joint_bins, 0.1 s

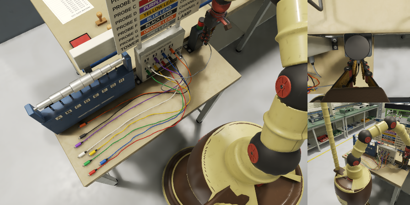R joints 31 28 30 79 2 41 -34, 580 -322 110, 3 1 -100, 2 -100 -1, 12. Torso joints 258. Camera 146 345 986, 32 -25 -92, -58 -81 2

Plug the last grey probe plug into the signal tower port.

128 129 127 126 128 129 128 0 128
